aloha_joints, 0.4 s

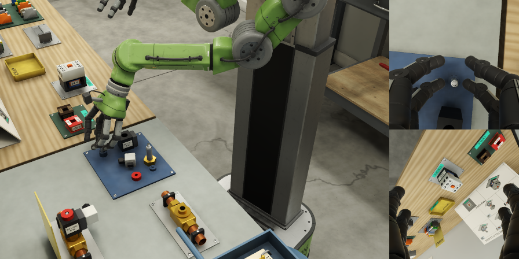R joints 90 -41 35 135 150 148 22, 196 -422 271, 46 -22 -86, 84 43 34, 126, tips 18 -74 147, 18 74 147, -18 74 147, -18 -74 147. L joints -50 16 10 64 137 78 -68, 494 -175 59, 49 -9 -87, -19 -98 0, 26, tips 18 21 146, 18 -20 146, -18 -21 147, -18 21 147. Torso joints 813. Base. Camera 1005 664 830, -58 -54 -61, -68 73 0
[-0.878, 0.272, 0.167, 1.110, 2.398, 1.366, -1.189, 0.20, 0.018, 0.021, 0.146, 0.018, -0.020, 0.146, -0.018, -0.021, 0.147, -0.018, 0.021, 0.147, 1.577, -0.708, 0.613, 2.359, 2.620, 2.576, 0.392, 1.00, 0.018, -0.074, 0.147, 0.018, 0.074, 0.147, -0.018, 0.074, 0.147, -0.018, -0.074, 0.147, 0.813, 0.000, 0.000, 0.000]

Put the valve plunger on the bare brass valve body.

[-0.878, 0.280, 0.152, 1.092, 2.406, 1.334, -1.169, 0.19, 0.018, 0.019, 0.146, 0.018, -0.018, 0.146, -0.018, -0.018, 0.147, -0.018, 0.018, 0.147, 1.577, -0.708, 0.613, 2.359, 2.620, 2.576, 0.392, 1.00, 0.018, -0.074, 0.147, 0.018, 0.074, 0.147, -0.018, 0.074, 0.147, -0.018, -0.074, 0.147, 0.813, 0.000, 0.000, 0.000]
